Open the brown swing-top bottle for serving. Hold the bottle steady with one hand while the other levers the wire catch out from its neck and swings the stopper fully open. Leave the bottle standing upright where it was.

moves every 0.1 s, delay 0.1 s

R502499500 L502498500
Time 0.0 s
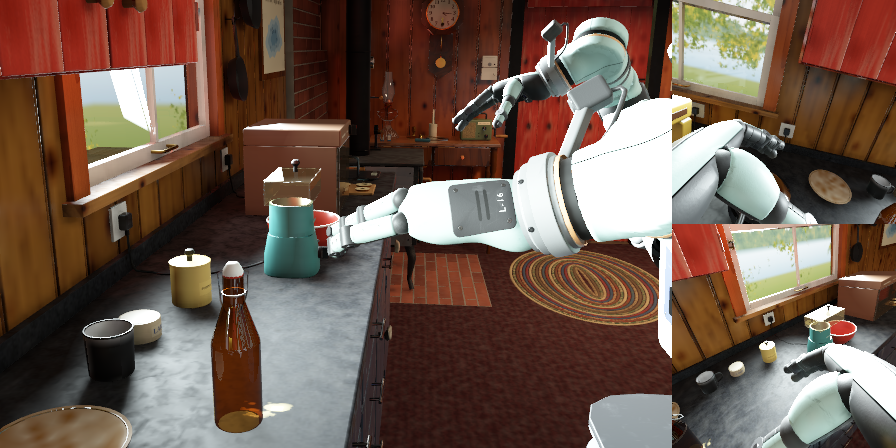C515 R554528516432563463458508590080t513490603i518589604m503590605e632525569 L511535376468550581594508532081t513510603i518411604m503411605e593562312

hold
Re503498499
R501498501
Re507497497
R496501504500497500500t500505501i500495501m500494500 L499503507500499500500
R487506511500492500500t500511501i500489501m500489500 L495510518500497500500
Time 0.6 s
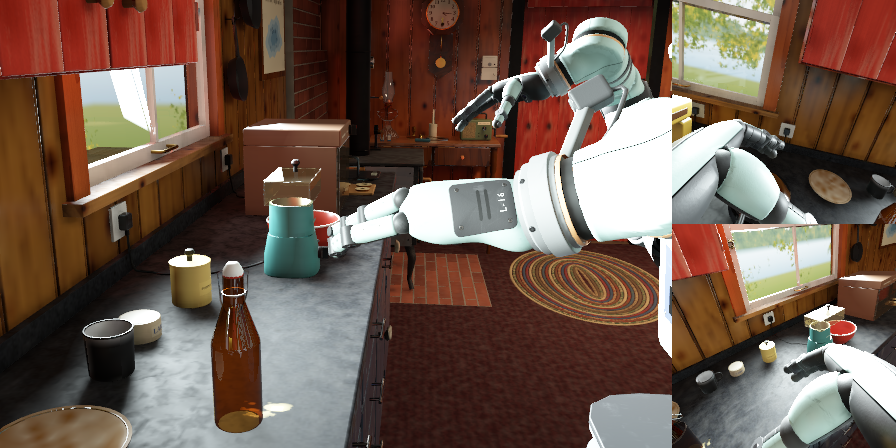C515 R554528516432563463458508590080t513490603i518589604m503590605e634524568 L511535376468550580594508532081t513510603i518411604m503411605e593562312

R479512516499488499500t500511501i500488501m500488500 L491516529500495499500
R473517517499485500500t500512500i500489500m500488500 L488521537500493499500e496466505
R471519514499484501500t500511500i500489500m500488500 L488523538500492499500e484474508
R470519508499484501500t500511500i500490500m500489500e488525509 L488524536500492499500e464502511
R469518502500483501500t500510500i500495500m500497500e491513504 L488523536501493499500
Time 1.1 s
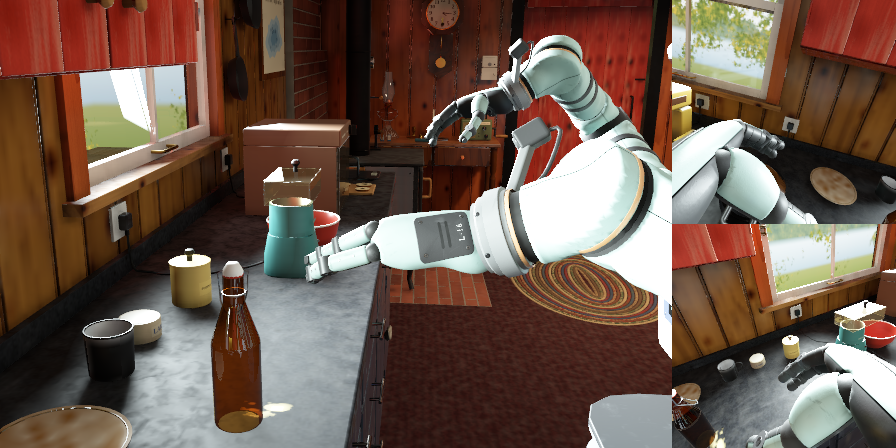C515 R542536522443563447438510578054t513505605i518572606m503573605e627539576 L505545391461551577591506542081t513510603i518411604m503410605e589550314

R468516497500484501500t500501500i500499500m500498500e496496499 L489521534501494499500
R469514497500486502500t500503500i500496500m500498500e489497499 L490520532500494500500
R467514498500487503500t501516497i500487498m500492499e469522505 L490520533500493500500
R459518495500485502500t500503500i500497500m500499500 L489523538500493499500
R453521492500485501500t500497500i500503500m500501500 L487525542500493499500
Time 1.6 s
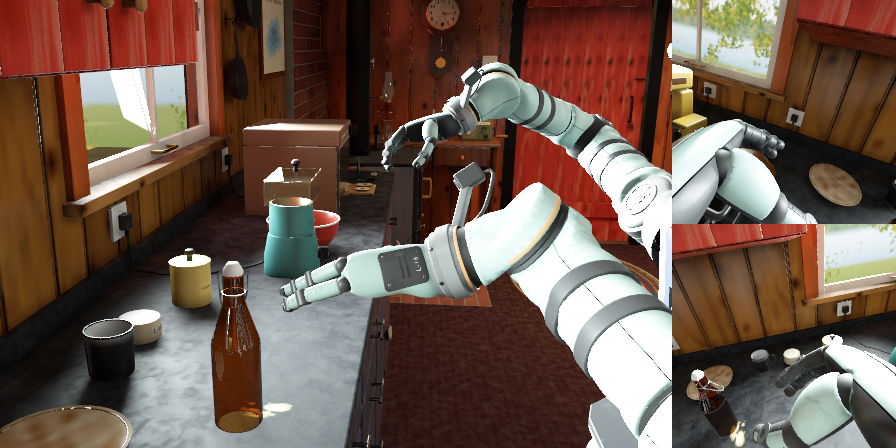C515 R524546521460562433418508557035t513516604i518563605m503565605e618545577 L498558410452551571584505553081t513510603i518411604m503410605e563563327

R451522490501486501500 L485526543500492499500e461530550
R452521488502487501500m500501500 L487526542500492499500e468542556
R454521485502488501500 L488526540501492499500e477550562
R456522483502489501500 L488526539501492499500e488551564
R457522482502489501500 L487527540500492499500e497547565
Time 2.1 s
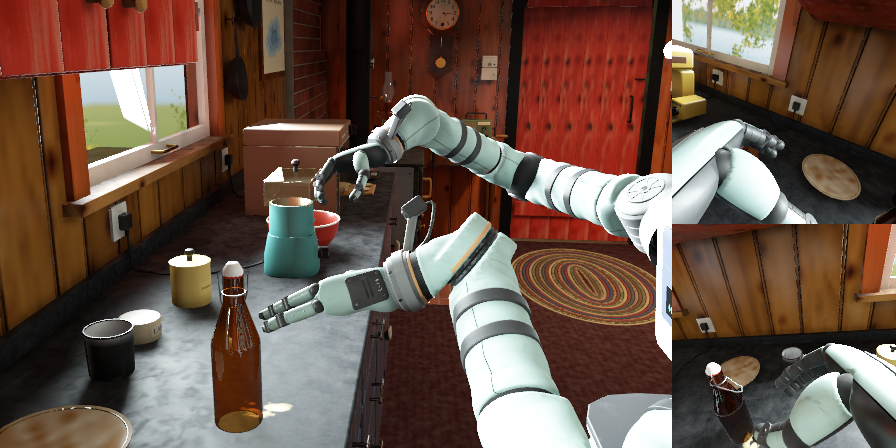C515 R498559516480564426405508532040t513513604i518565605m503566605e589561571 L489573434444553564576502565081t513510603i518411604m503410605e544583355

R457522481502490501500 L487527541500491500500e504538563
R458524480502491502500 L487527541501491500500e508531561
R460524479503492503500 L486527538501492499500e511523557
R463522478503493503500 L487525535500493499500e511513549
R469517479503495503500 L490521531500494500500e506501537
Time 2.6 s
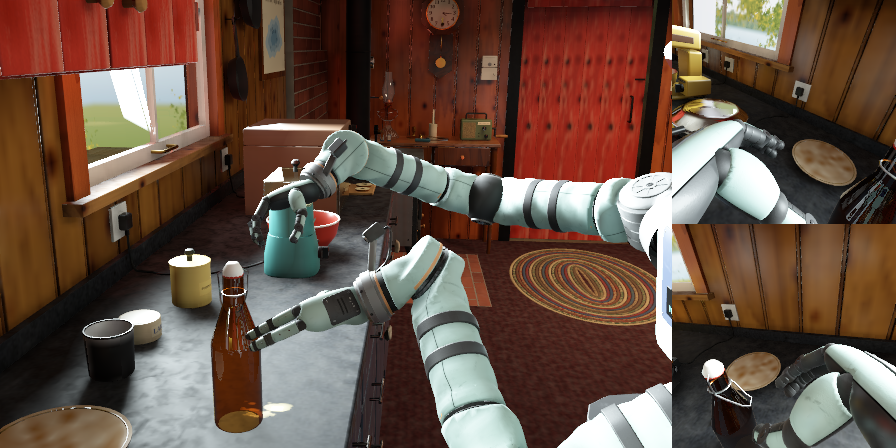C515 R472574504495567426401505510040t513513604i518565605m503566605e564568550 L480590459435554553564501577081t513510603i518411604m503410605e547603395

R478513483503496504500 L492516523501495500500e501494525
R486508488 L495511513501496500500
R494502494501500502500 L498504505
L500500499
hold
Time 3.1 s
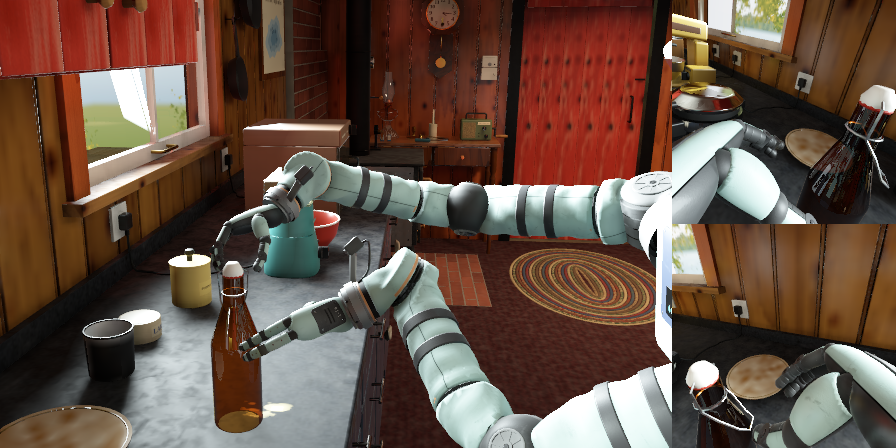C515 R462581498497569428400500504040t513513604i518565605m503566605e558568541 L477597468431554549558500581081t513510603i518411604m503410605e548602403

R502498499
hold
hold
R502497498 L501498497
R503496498
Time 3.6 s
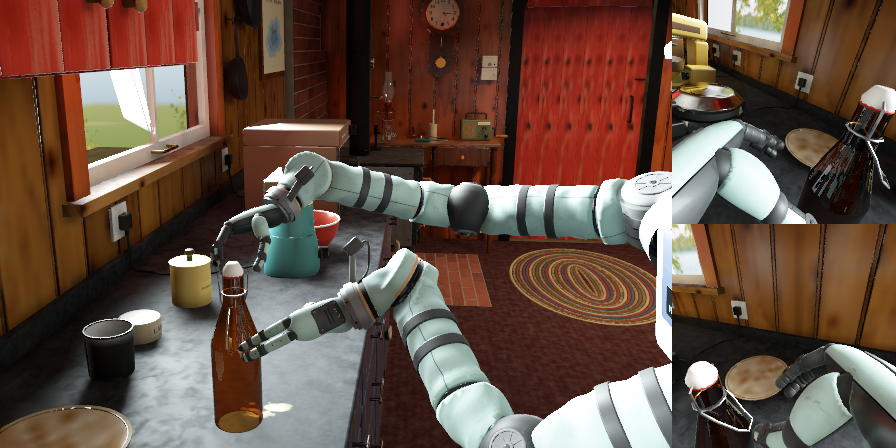C515 R462580498496569428400500505040t513513604i518565605m503566605e558568541 L477597468432554549558500581081t513510603i518411604m503410605e548602403

L501498498
hold
hold
R501500497 L492505505
R501502494 L484512511
R501505493 L481514513
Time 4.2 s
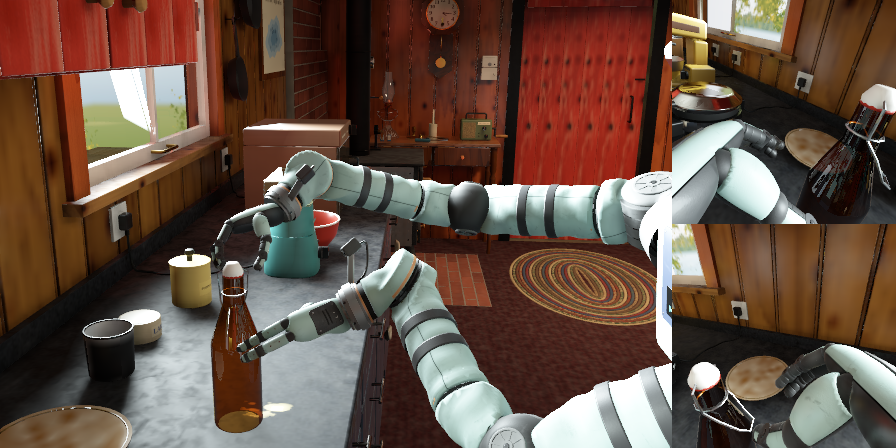C515 R463580498496569428400500505040t513513604i518565605m503566605e558568542 L475598469432554549558500581081t513510603i518411604m503410605e548601403

R502505493 L480515513
R502504493 L482514512
R502504493 L485511511
R502503493 L489508508
R502502495 L493505505
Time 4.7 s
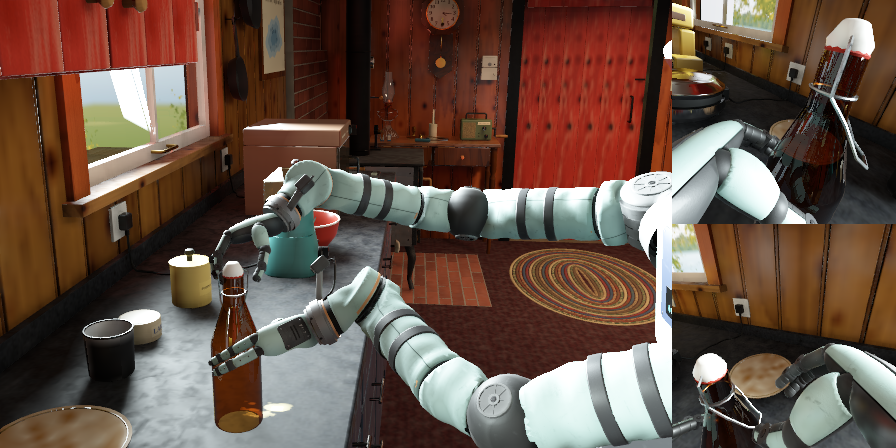C515 R463584494496569428400500505040t513513604i518565605m503566605e558571541 L463607477431554549558500581081t513510603i518411604m503410605e546592413

hold
R501498498
hold
R502498498
hold
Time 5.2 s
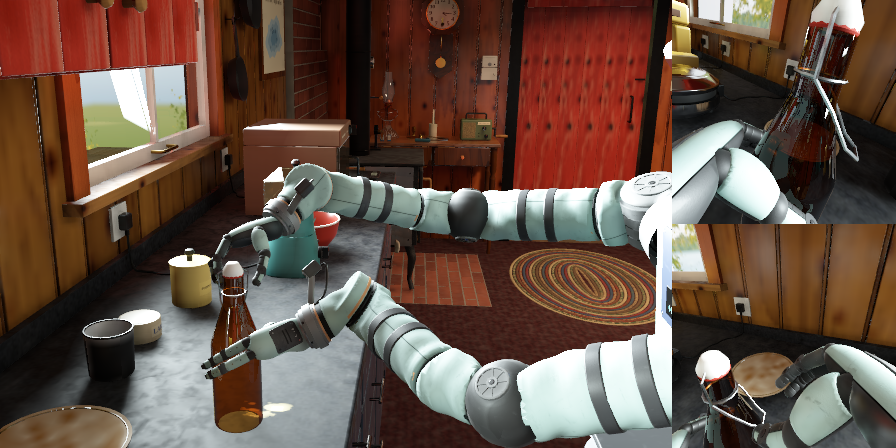C515 R463584493496569428400500505040t513513604i518565605m503566605e558571540 L462609478432554549558500581081t513510603i518411604m503410605e546592414

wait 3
L502498499
hold
hold
R502499498 L501499499t500498501i500502501m500503500
R502500497 L500500499t500495501i500505501m500505500
R502500497 Lm500505500
R501500497 Lt500494500i500505500m500505500
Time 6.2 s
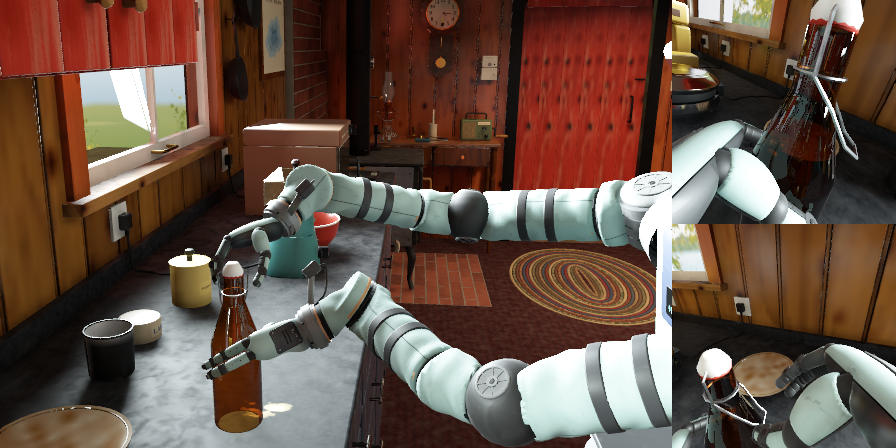C515 R463585493496569428400500505040t513513604i518565605m503566605e558571541 L462609478432554549558500581080t513507604i518415605m503414605e546591414

R501500497 L501498499t500494500i500505500m500505500
R502499497 Lt500494500i500505500m500505500
R502499497 Lt500499500i500505500m500505500
R502500497 Li500499500m500505500
R502500496 Li500499500m500505500
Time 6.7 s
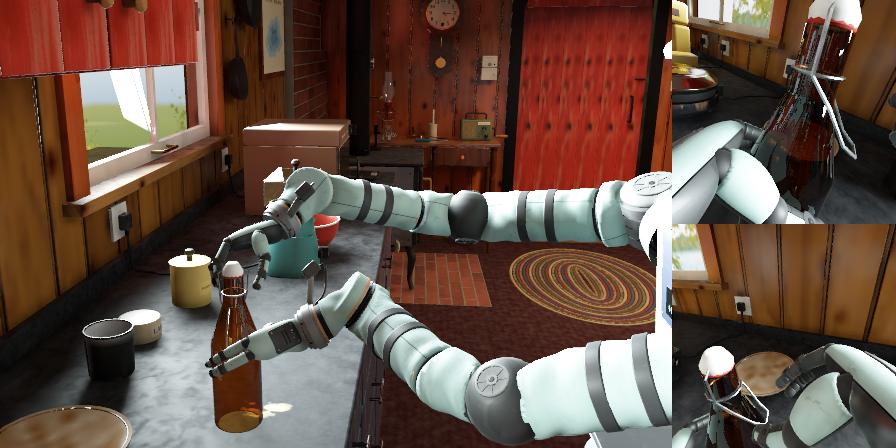C515 R463586492496569428400500505040t513513604i518565605m503566605e558572540 L462609479432554549558500581068t513502604i518421605m504421605e546591415

R502500497 Lm500505500
R501500497 Lt500489501i500507501m500502500
R501500497 Lt501472499i500518500m500507499
R502500497 L502498499500502499500t502457494i499527498m500513498
R502500497 L502498498500505500500t503455491i499527497m500515498e495498492
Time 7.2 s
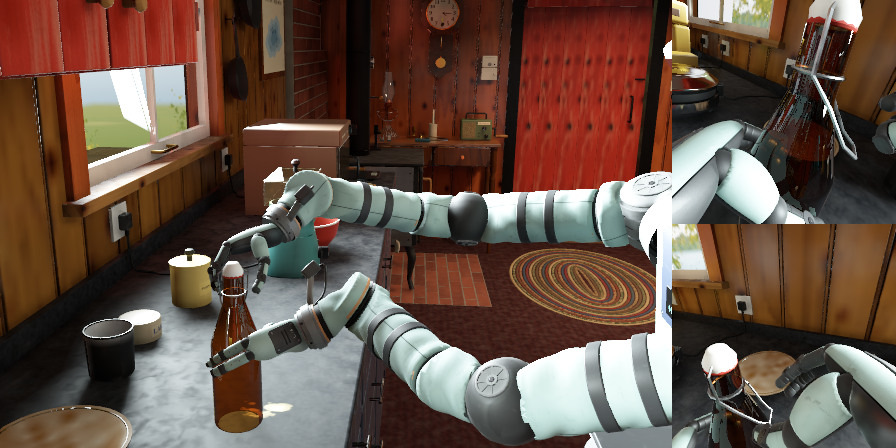C515 R463587491496569428400500505040t513513604i518565605m503566605e558573540 L462609479432554549559500581063t513499604i518425605m504424605e546591414

L501498498500508500500t503454490i499527497m500517498
R502500497 L501498497500510500500i500526497
R502500496 L501498497500511500500
R501500497 L501498498500511500500m500517497
R501500497 L501498499500508500500
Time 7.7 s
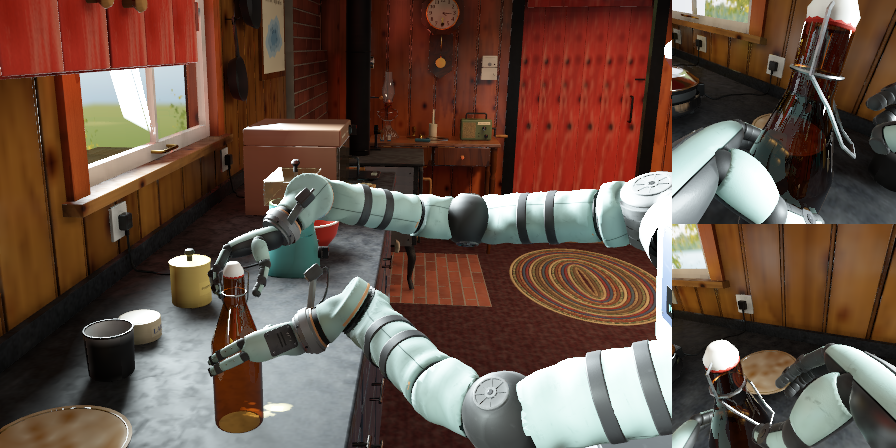C515 R463588490496569428400500505040t513513604i518565605m503566605e558573540 L462609479441555560571500570061t513498605i517426605m504424605e543592405

L501498499500506500500
hold
R502499499
hold
hold
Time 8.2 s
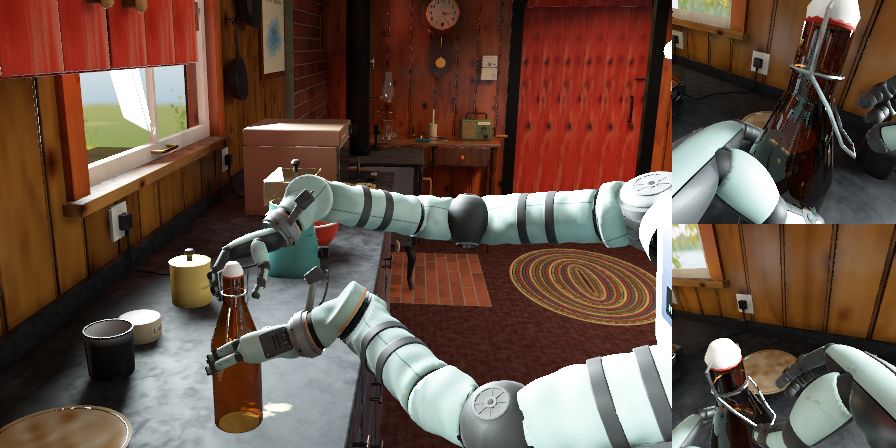C515 R463588490496569428400500505040t513513604i518565605m503566605e558573539 L462609479446555564576500565061t513498605i517426605m503424605e543592403

R502500496
R503502493
R502504492
R502505492 Lt502455490
R502504493
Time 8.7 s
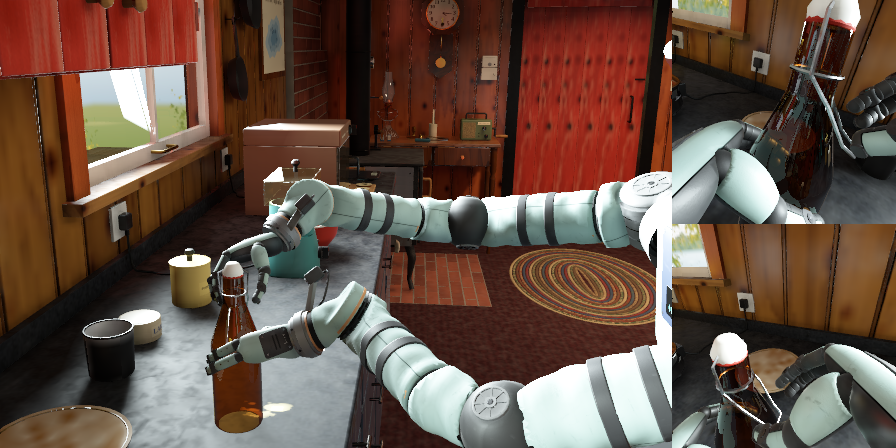C515 R463590488496569428400500505040t513513604i518565605m503566605e558574539 L462609479446555564576500565061t513498605i517426605m504424605e543592403

R502502494500501500500
R502501496
hold
R501499498
hold
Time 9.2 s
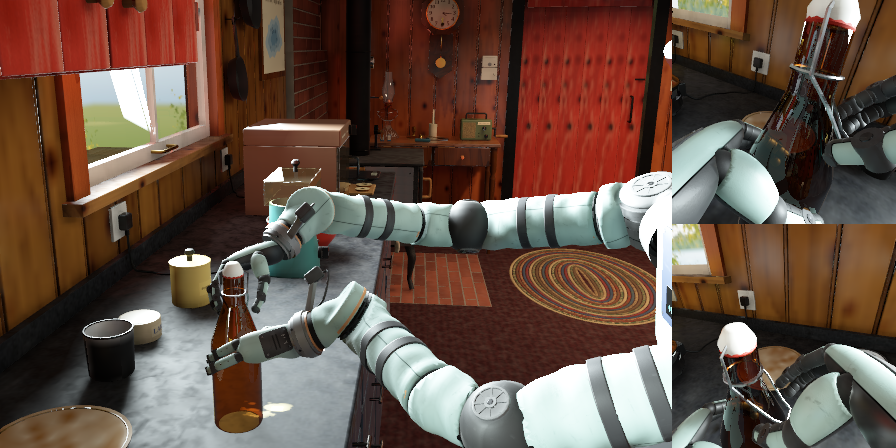C515 R463592485496569428400500506040t513513604i518565605m503566605e558576538 L462609479446555564576500565061t513498604i517426605m503424605e543592403

hold
hold
Rt500506500i500494500m500494500 L502499499
Rt500512500i500489500m500489500 L502500499
Rt500512500i500488500m500488500 L502501499
Rt500511500m500489500 L501502499
